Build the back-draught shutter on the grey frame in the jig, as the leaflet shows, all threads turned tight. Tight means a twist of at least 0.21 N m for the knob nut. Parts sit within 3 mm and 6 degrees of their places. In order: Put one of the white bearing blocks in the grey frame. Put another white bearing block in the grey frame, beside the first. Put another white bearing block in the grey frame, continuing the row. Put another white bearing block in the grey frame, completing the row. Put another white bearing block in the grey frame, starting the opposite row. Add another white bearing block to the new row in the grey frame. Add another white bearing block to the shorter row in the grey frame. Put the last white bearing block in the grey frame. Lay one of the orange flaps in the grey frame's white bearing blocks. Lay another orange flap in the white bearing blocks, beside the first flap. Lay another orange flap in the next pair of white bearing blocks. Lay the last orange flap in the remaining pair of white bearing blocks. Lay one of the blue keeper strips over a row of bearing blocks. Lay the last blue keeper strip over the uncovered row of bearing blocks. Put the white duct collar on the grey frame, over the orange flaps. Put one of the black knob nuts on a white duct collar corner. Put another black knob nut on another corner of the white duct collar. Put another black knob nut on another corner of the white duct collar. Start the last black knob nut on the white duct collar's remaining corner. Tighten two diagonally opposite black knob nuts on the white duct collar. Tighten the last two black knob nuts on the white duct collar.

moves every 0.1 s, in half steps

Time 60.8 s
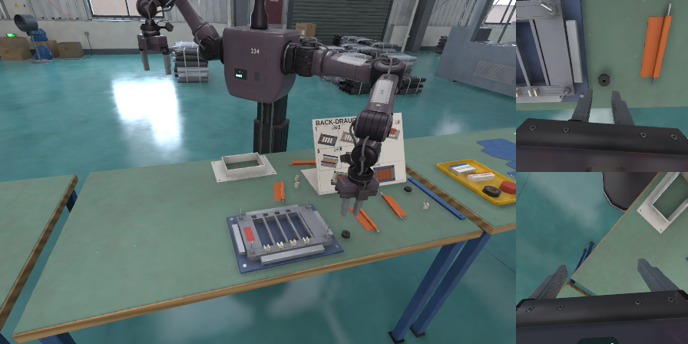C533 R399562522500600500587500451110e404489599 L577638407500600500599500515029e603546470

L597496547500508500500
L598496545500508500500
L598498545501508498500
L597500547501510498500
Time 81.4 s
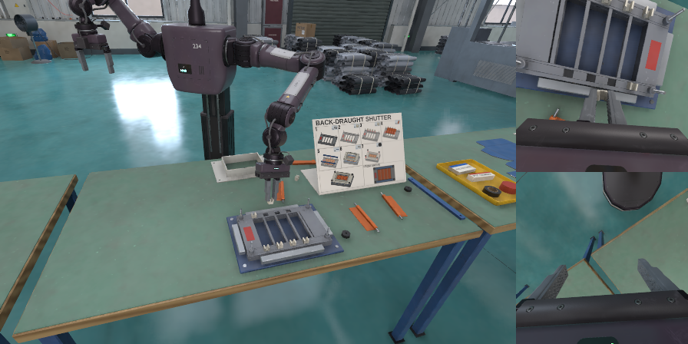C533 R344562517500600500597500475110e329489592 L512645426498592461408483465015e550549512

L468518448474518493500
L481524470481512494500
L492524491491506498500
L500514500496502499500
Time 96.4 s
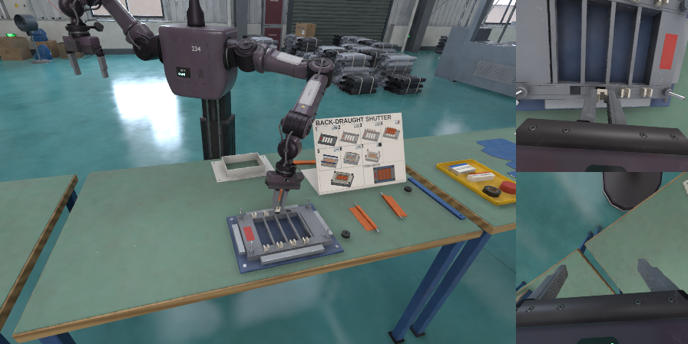C533 R346562500500600500597500475110e331489575 L519650424487597478405482476015e556553502

L500500497
L500504497
L500506500
L502504504
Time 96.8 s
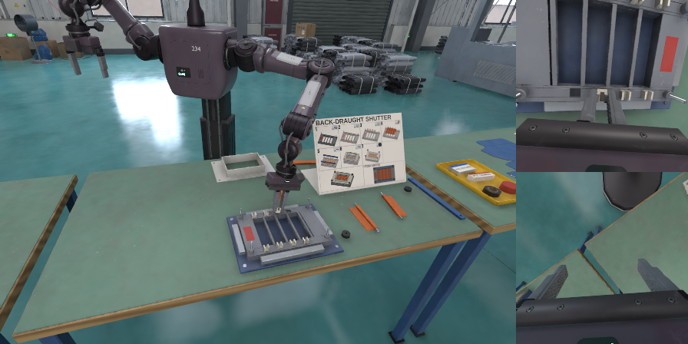C533 R346562500500600500597500475110e331489575 L520651423487597477405482475015e556553501

L502502507
L502502510
L502502510
L503502505
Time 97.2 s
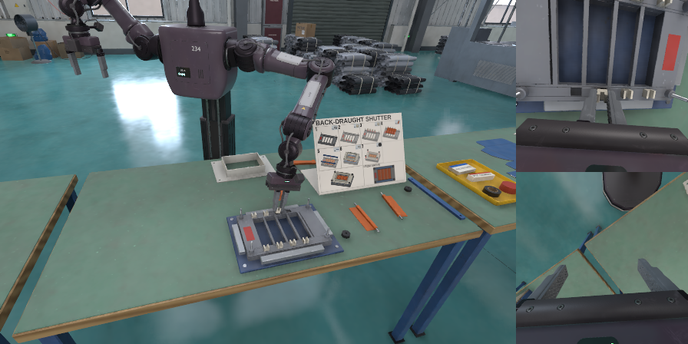C533 R346562500500600500597500475110e331489575 L520652424487596477405481476015e557553502

L502504504503500497500
L500508503512500492500
L502508501525500487500
L500508500530500484500
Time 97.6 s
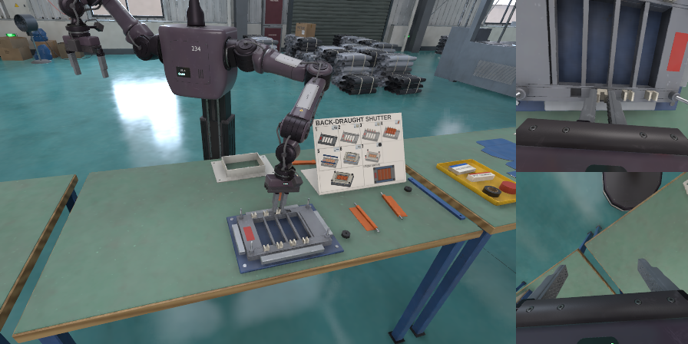C533 R346562500500600500597500475110e331489575 L520653424492599486404488474015e553556496

L500506500528500482500
L499502502518500489500
hold
hold
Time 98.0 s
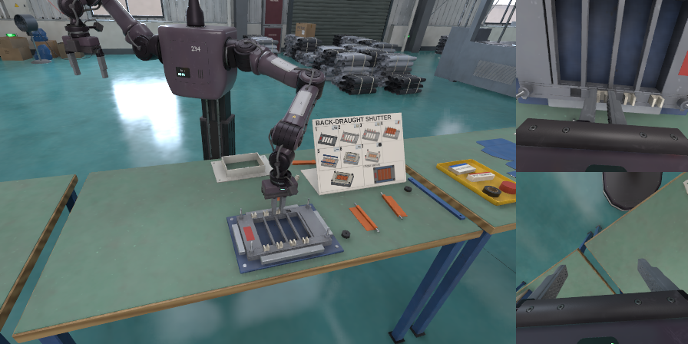C533 R346562499500600500597500475110e331489575 L520654423500600500404500473015e546560488

hold
L500498503500500500514
hold
hold
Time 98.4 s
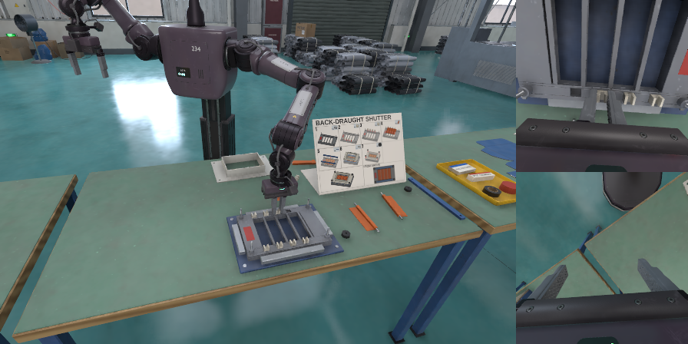C533 R346562500500600500597500475110e331489575 L520654424500600500404500474015e546560488

hold
hold
hold
L497496500
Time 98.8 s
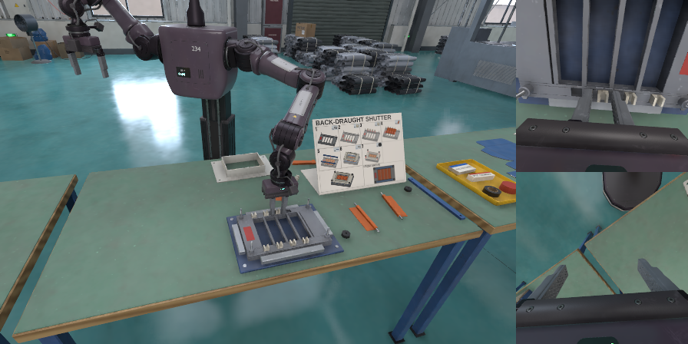C533 R347562500500600500597500475110e331489575 L520654424500600500404500473029e546560488

L497484500500496500500
L497466500500492500500
L493442499500482500500
L485422495500470500500e501474496
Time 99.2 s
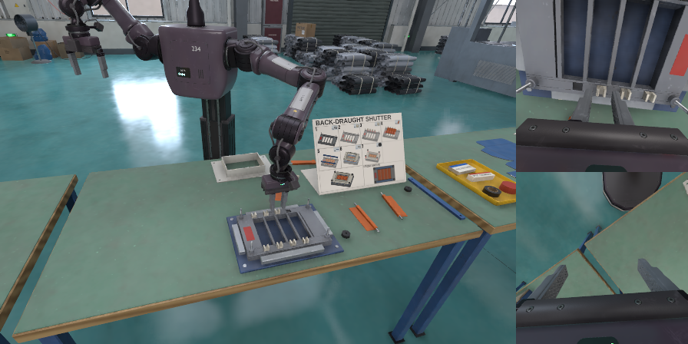C533 R347562500500600500597500475110e331489575 L519647423500600500406500466029e547558488

L480420496500466500500e496466486
L475422492500468500500e493456483
L474424491500468500500e488446477
Re500498494 L472424489500466500500e483434477
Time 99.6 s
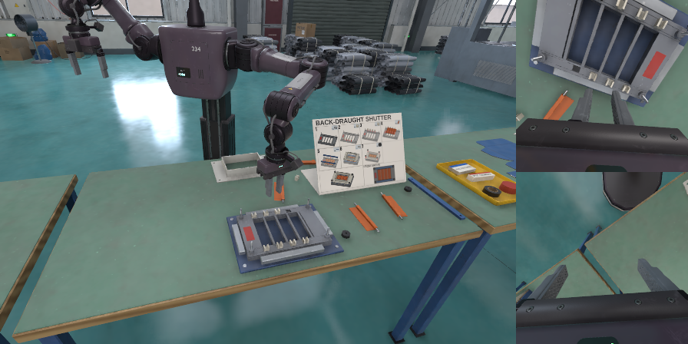C533 R346562500500600500597500475110e331489575 L514630421500600499417500444029e547548486

L469424490500464500500e476428476
L466418487500464500500e470430474
L458418485500462500500e464430474
L453424481500462500500e455434472
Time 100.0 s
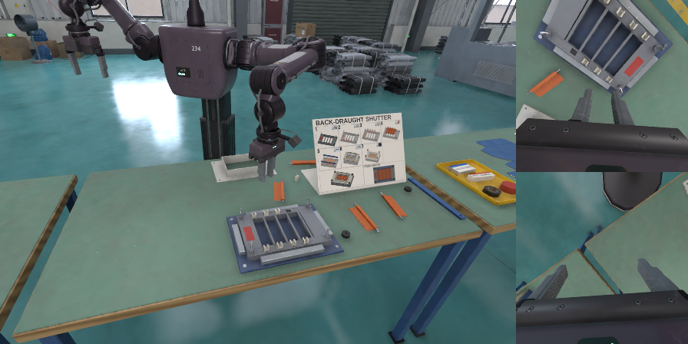C533 R346562500500600500597500475110e331489575 L506613418500600500436500423029e542533481

L446432477500462500500e447438470
L437442475500462500500e437438469
L431450472500462500500e427442469
L430452471500464500500e423450470
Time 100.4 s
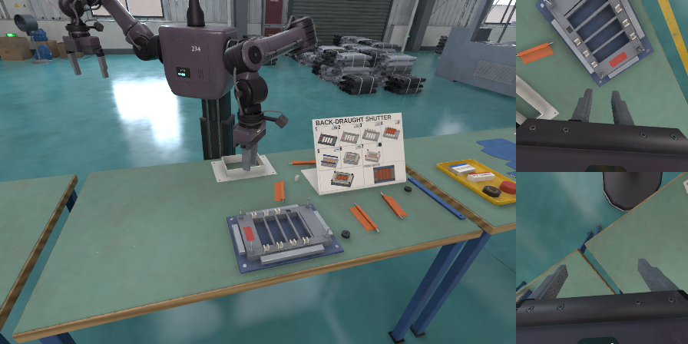C533 R346562500500600500597500475110e331489575 L493600412500600500461500408029e529519476

L430454471500464500500e424464472
L433462474500466500500e423474473
L446482480500472500500e436484479
L468504488500480500500
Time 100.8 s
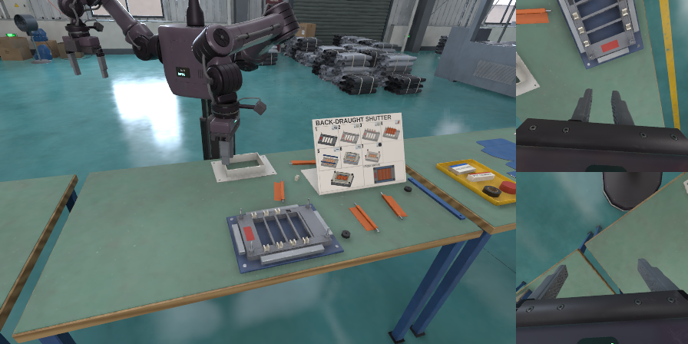C533 R346562500500600500597500475110e331489575 L480593406500600500483500401029e514512471

L488514495499488502500
hold
hold
L502498504500500500500
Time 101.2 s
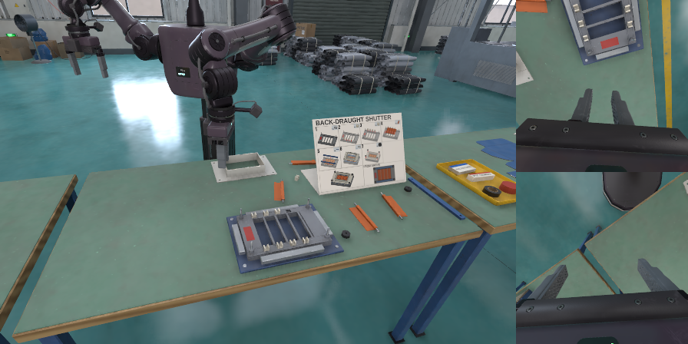C533 R346562500500600500597500475110e331489575 L477595404500600500491500400029e513513470

hold
B500496500
B498486500
B495472500
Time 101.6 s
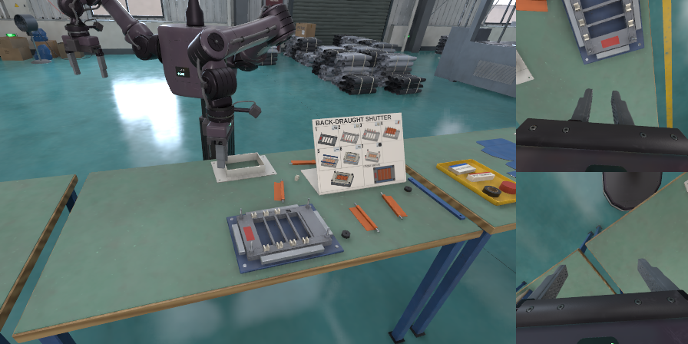C533 R345561500499600500597501475110e329489576 L476595405499600500491500400029e510513471

B493460499
B493453498
B493453498
B493459499
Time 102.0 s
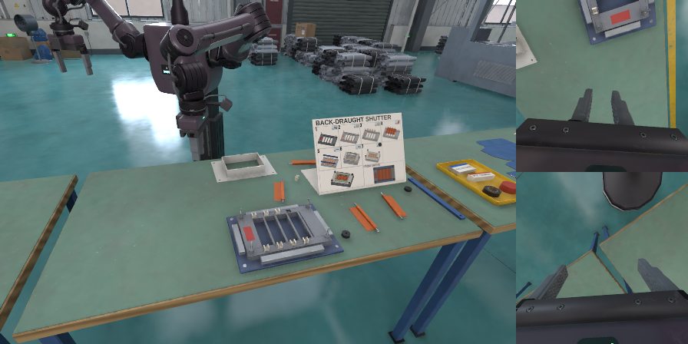C533 R325562509500600500597500475110e311489585 L455594414500600500491500400029e492513478

B495471500
B498487500
hold
hold
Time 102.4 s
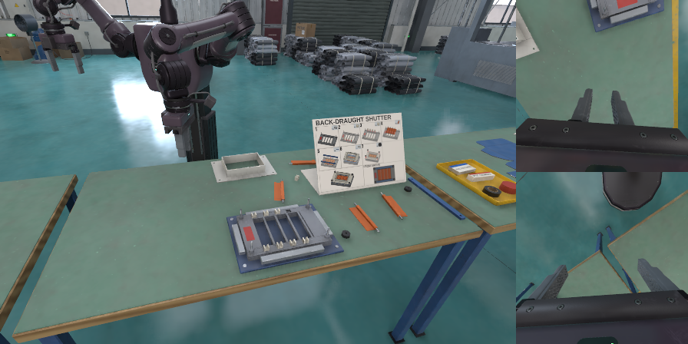C533 R318562512500600500597500475110e304489587 L448594417500600500491500400029e485514481

hold
hold
hold
hold
